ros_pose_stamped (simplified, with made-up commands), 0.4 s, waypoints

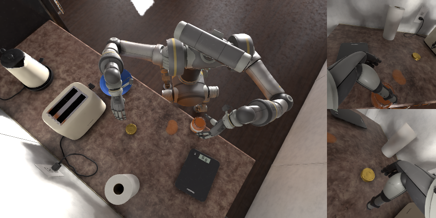R 470 -465 117, 4 0 -100, 100 2 4, 78, tips 12 -6 105, 18 85 106, 3 85 105, -10 86 102, -23 82 89. L 594 -82 168, -49 -55 -68, -85 46 24, 81, tips 13 10 103, 18 -89 104, 3 -90 105, -11 -90 102, -24 -88 86. Camera 796 -287 1011, -33 3 -94, 8 100 0
right_pose: {position: {x: 0.4701, y: -0.4654, z: 0.1166}, orientation: {x: 0.700, y: 0.714, z: 0.014, w: 0.011}}
right_gripper: {position: 0.0785}
right_thumb: {thumb_x: 0.0124, thumb_y: -0.0058, thumb_z: 0.1045}
right_index: {index_x: 0.0177, index_y: 0.0853, index_z: 0.1055}
right_middle: {middle_x: 0.0033, middle_y: 0.0853, middle_z: 0.1055}
right_ring: {ring_x: -0.0105, ring_y: 0.0858, ring_z: 0.1022}
right_little: {little_x: -0.0231, little_y: 0.0819, little_z: 0.0889}
left_pose: {position: {x: 0.5944, y: -0.0818, z: 0.1682}, orientation: {x: 0.507, y: -0.762, z: 0.102, w: 0.389}}
left_gripper: {position: 0.0806}
left_thumb: {thumb_x: 0.0126, thumb_y: 0.0103, thumb_z: 0.1033}
left_index: {index_x: 0.0177, index_y: -0.0890, index_z: 0.1043}
left_middle: {middle_x: 0.0033, middle_y: -0.0895, middle_z: 0.1052}
left_ring: {ring_x: -0.0105, ring_y: -0.0901, ring_z: 0.1021}
left_little: {little_x: -0.0236, little_y: -0.0879, little_z: 0.0857}

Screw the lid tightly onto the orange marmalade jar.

right_pose: {position: {x: 0.5308, y: -0.4521, z: 0.0788}, orientation: {x: 0.697, y: 0.717, z: 0.003, w: 0.004}}
right_gripper: {position: 0.0784}
right_thumb: {thumb_x: 0.0125, thumb_y: -0.0062, thumb_z: 0.1045}
right_index: {index_x: 0.0177, index_y: 0.0852, index_z: 0.1055}
right_middle: {middle_x: 0.0033, middle_y: 0.0847, middle_z: 0.1048}
right_ring: {ring_x: -0.0106, ring_y: 0.0859, ring_z: 0.1022}
right_little: {little_x: -0.0238, little_y: 0.0844, little_z: 0.0872}
left_pose: {position: {x: 0.6165, y: -0.0320, z: 0.1035}, orientation: {x: 0.357, y: -0.727, z: 0.222, w: 0.543}}
